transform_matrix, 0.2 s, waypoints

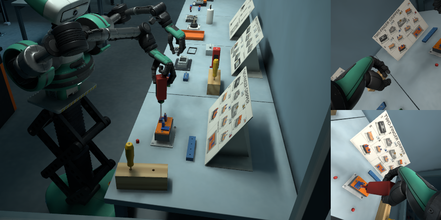R 469 79 271, 5 -34 -94, 95 30 -6, 37, tips 5 18 124, 23 68 124, 8 73 125, -10 43 56, -21 37 54. L 400 378 277, 1 0 -100, -100 1 -1, 11, tips 15 -35 125, 24 -63 126, 7 -58 125, -9 -41 61, -21 -39 55. Base. Camera 975 -943 883, -36 75 -55, 90 43 0
right matrix: -0.305 0.951 0.047 0.469 0.891 0.302 -0.339 0.079 -0.336 -0.062 -0.940 0.271; gripper: 0.037; thumb: 0.005 0.018 0.124; index: 0.023 0.068 0.124; middle: 0.008 0.073 0.125; ring: -0.010 0.043 0.056; little: -0.021 0.037 0.054
left matrix: -0.007 -1.000 0.009 0.400 -1.000 0.007 -0.004 0.378 0.003 -0.009 -1.000 0.277; gripper: 0.011; thumb: 0.015 -0.035 0.125; index: 0.024 -0.063 0.126; middle: 0.007 -0.058 0.125; ring: -0.009 -0.041 0.061; little: -0.021 -0.039 0.055
base: 0.000 0.000 0.000

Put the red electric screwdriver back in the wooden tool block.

right matrix: -0.289 0.957 0.033 0.468 0.894 0.282 -0.349 0.078 -0.343 -0.071 -0.937 0.274; gripper: 0.021; thumb: 0.012 0.035 0.122; index: 0.022 0.063 0.123; middle: 0.006 0.061 0.123; ring: -0.011 0.043 0.056; little: -0.020 0.038 0.054
left matrix: -0.007 -1.000 0.010 0.400 -1.000 0.007 -0.003 0.377 0.003 -0.010 -1.000 0.277; gripper: 0.010; index: 0.025 -0.062 0.126; middle: 0.007 -0.057 0.125; ring: -0.010 -0.040 0.061
base: 0.000 0.000 0.001
